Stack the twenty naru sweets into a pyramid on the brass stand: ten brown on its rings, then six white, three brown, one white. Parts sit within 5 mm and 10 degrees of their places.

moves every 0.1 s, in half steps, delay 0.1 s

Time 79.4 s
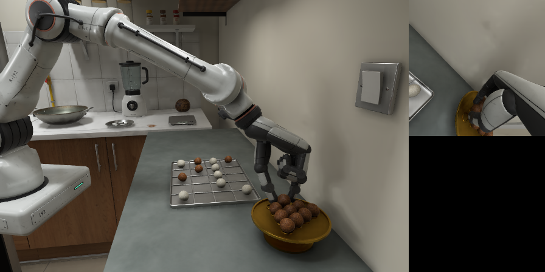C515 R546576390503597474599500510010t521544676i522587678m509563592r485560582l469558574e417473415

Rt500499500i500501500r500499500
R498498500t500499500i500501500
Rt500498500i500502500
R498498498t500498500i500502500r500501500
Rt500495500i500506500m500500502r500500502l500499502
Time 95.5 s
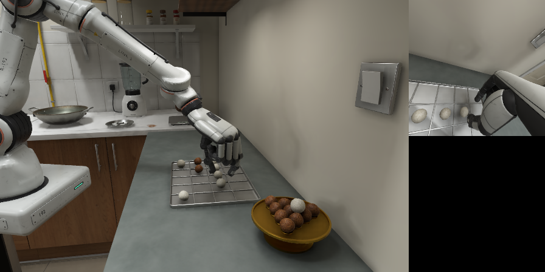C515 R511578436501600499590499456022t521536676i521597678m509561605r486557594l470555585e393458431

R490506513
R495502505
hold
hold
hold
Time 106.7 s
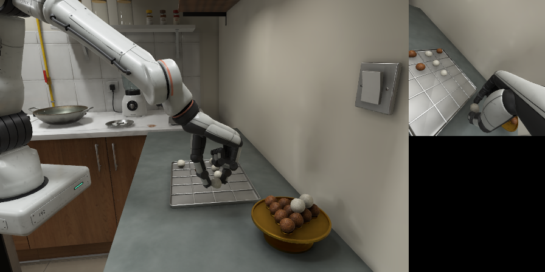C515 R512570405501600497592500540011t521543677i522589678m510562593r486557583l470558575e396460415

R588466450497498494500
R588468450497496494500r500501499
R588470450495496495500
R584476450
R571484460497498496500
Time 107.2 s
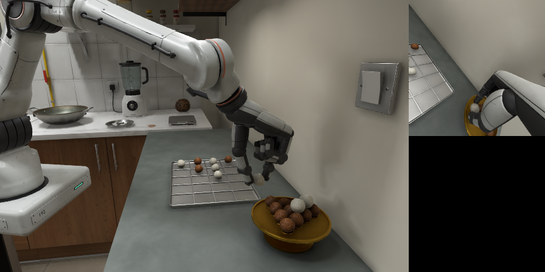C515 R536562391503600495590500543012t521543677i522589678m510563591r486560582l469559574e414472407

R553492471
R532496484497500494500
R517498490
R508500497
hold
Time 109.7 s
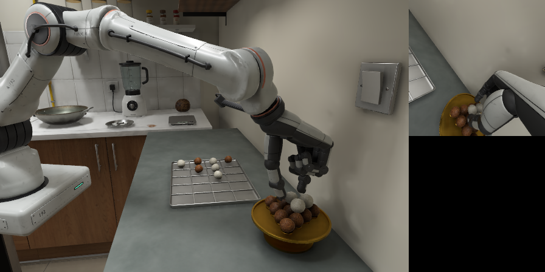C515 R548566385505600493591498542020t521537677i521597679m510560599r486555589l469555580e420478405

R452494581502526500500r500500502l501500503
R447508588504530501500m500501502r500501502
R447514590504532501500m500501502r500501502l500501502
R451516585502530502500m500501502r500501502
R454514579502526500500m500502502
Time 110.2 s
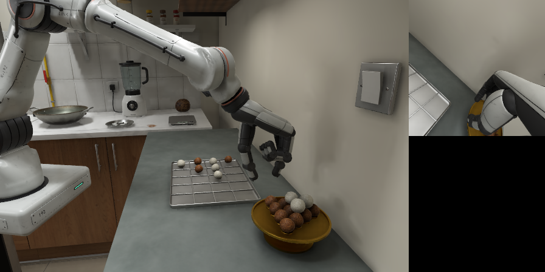C515 R535566407503600496599497517021t521537677i521597678m509560603r486556593l470555584e405464418

R457514572504524501500
R460514566502524502500
R464512561502522502500
R466512559502522502500
R466514559502522502500
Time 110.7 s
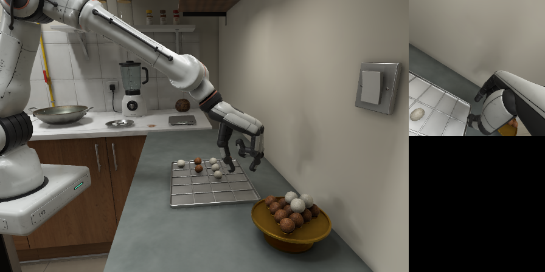C515 R525570426503600497600497495021t521537677i521597678m509562605r486557593l470555584e397459426

R464516561502522502500
R462516562502524502500
R459520568504526501500
R455520573504528501500
R462518562502524502500
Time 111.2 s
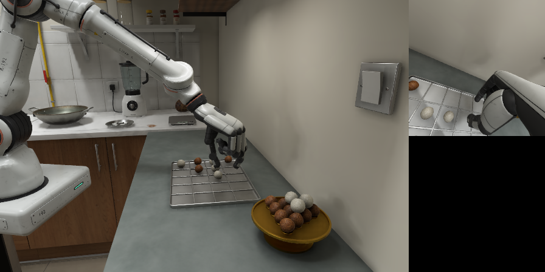C515 R515576443502600499596498472021t521537677i521597678m509562605r486557593l470555584e393458432

R472514546500518502500
R482512529501512504500
R488506516502506502500
R493502505502502502500
hold
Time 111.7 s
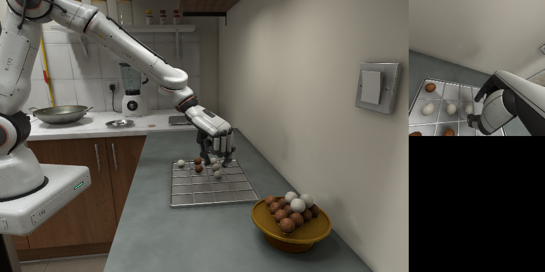C515 R509579453501600500592499460021t521536677i521597678m509562605r486557593l470555584e393458436

hold
hold
hold
hold
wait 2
R503518494
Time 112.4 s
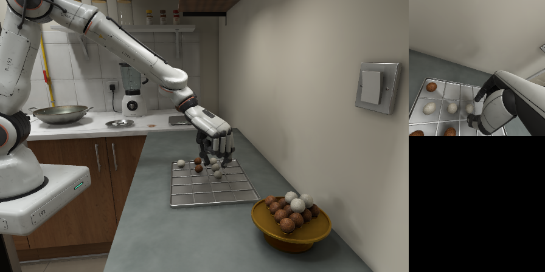C515 R509579453500600500592500460021t521536677i521597678m509562605r486557593l470555584e393459436

R507538489
R505540489
R503528494t500503500i500498500
R499516496t500506500i500496500
R498508498i500496500
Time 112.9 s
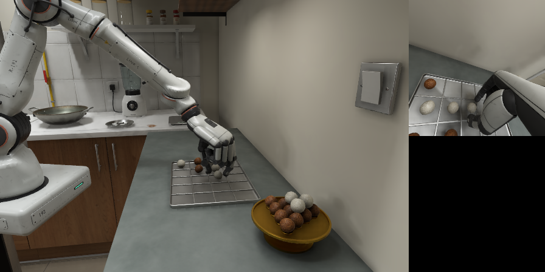C515 R510587452499600500592501460019t521538677i521596678m509562605r486557593l470555584e398461437

R498502498t500505500i500496500
Rt500504500i500496500
Rt500505500i500496500
Rt500500499i500499500
R498496498t500503499i500496499m500500499r500501499l500500499
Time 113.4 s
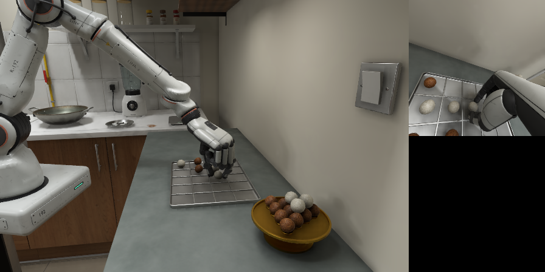C515 R510588452500600500592500460011t521545677i522592678m509562605r486557593l470555584e399461437

R497484496t501506498i501494498m500500495r500500496l501500496
R501470490r500500496l501501496
R510460468500506498500m500500495r500500496l501501496
R521456443500514498500i500495499m500500496r500500496l501501497
R528458424502524498500m500500496r500501496l500501497
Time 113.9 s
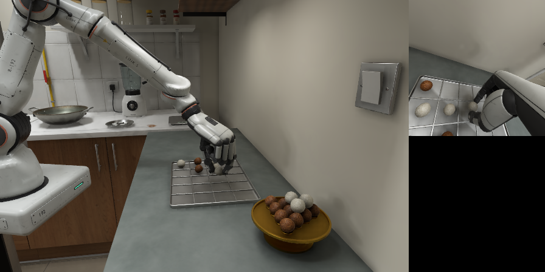C515 R512582447501600500590499457010t521545676i522591678m509562599r486557588l470556579e396460434

R535458413502530498500m500500496r500501496l500501497
R536462406500532498500m500500496r500501497l500501497
R534464407499534496500m500501496r499501497l500501497
R534466407499534496500
R536466406499534496500r499502498
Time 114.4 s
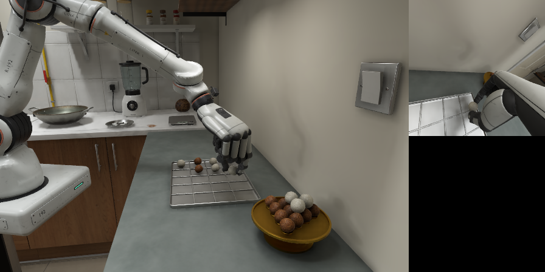C515 R522572424503600501575499434010t522545676i521591678m509563592r486558583l469558574e401461430

R536468406499534496500
R536470406499534496500
R536472404499534496500
R536474404499534496500
R536478406499532496500
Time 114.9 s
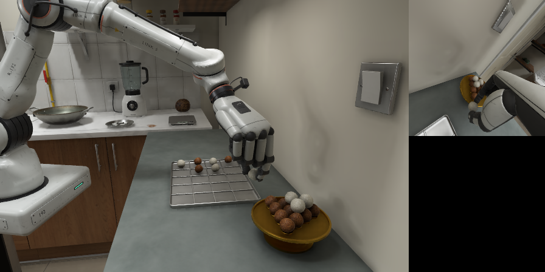C515 R532564399506600502550498414011t522545676i521591678m509563592r485560581l469558574e410467424

R534482411500530498500
R526488426500526498500
R519494447499518496500
R512498468500512498500
R507500479500508498500
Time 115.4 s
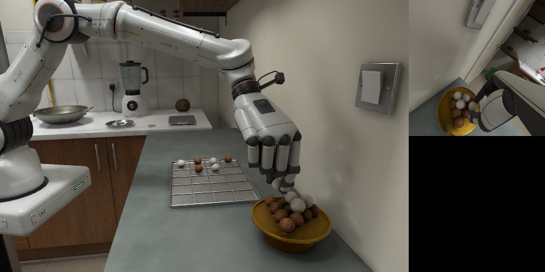C515 R540561379508600501529499404011t522545676i521591678m509563592r485560581l469558574e420475419

hold
R500500498
hold
hold
hold
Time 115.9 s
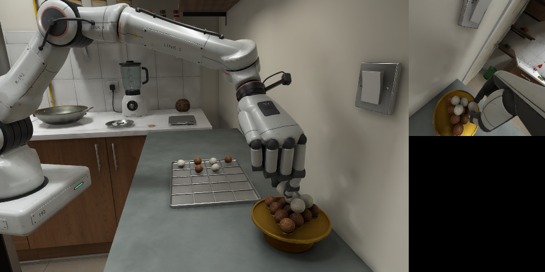C515 R541561377508600501527499404011t522545676i521591678m509563592r485560581l469558574e421476419

R496514501
R496530503
R498536502
R500528502
R500516500
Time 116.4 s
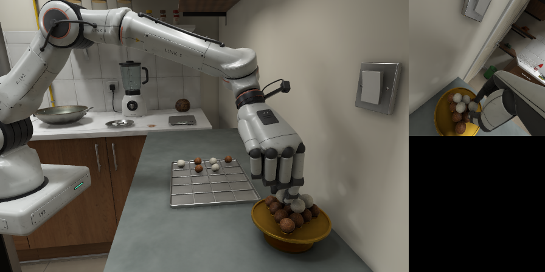C515 R541568378508600501527499404011t522545676i521591678m509563592r485560581l469558574e422477419

R500508500t500504499i501496499
R500504500t500501500i500498500
Rt500499500i500501500
Rt500499500i500501500
R498498498t500498500i500502500
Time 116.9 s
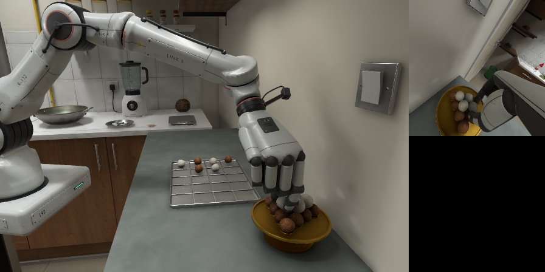C515 R541570378509600501527499404012t521544676i522592678m509563592r485560581l469558574e423478419

Rt500498500i500503500
Rt500497500i500502500m500500501r500500501l500500501
Rt500497500i499500500m500500503r500499502l500499502
R498490500t500495500i499501500m500501506r500499503l500499502
R498474500i500501500m499500506r500498509l501497505
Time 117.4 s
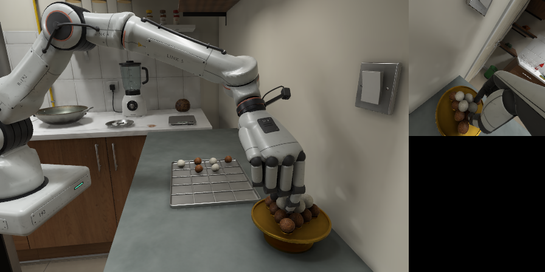C515 R541570378508600501527499404018t521540676i521595678m510563594r486559583l469558575e423477419

R492462515500498500500i500501500m499501506l501497505
R481456541498496500500m500500503r500499506l501498504
R471466568498492502500m500500503r500500503l501500502
R465486587498488502500m500500503r500500502l501500503
R463504598499486504500m500500503
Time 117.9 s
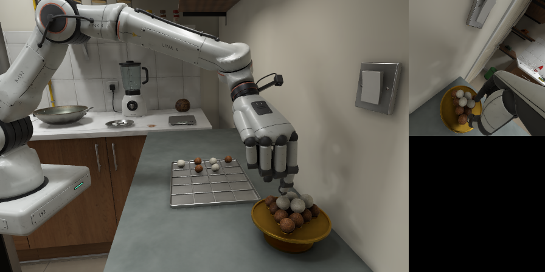C515 R537561389508600500531498405022t521537676i521597678m509563601r486557593l470555582e415471424

R461510600501486504500m500500503r500500501
R461514600501486504500l500501501
R461516600501486504500m500499502l500501501
R461518600501486504500
R461520600501484504500
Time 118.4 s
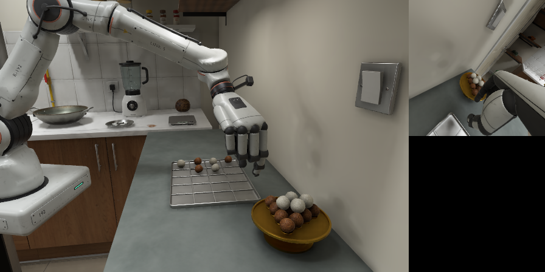C515 R527565416506600500544497410021t521537676i521597678m509562605r486557594l470555584e407465432

R461522598501484504500
R463522598503486504500
R463522598503486504500
R461524598501486504500
R461526598501484504500
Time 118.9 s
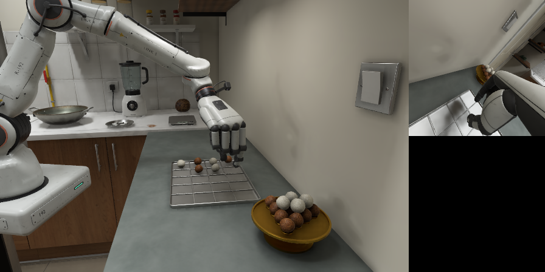C515 R517571443503600500556498417021t521537676i521597678m509562605r486557594l470555584e403464440

R463526598503484504500
R465524585503486504500
R473518566503490504500
R480512545502494502500
R487506526502496502500
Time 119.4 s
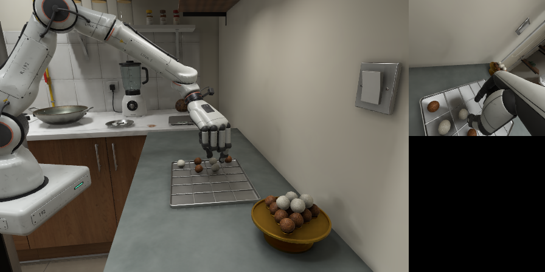C515 R509578466500600499565499424021t521537676i521597678m509562605r486557594l470555584e401465447

R494502513
hold
hold
R497498496
hold
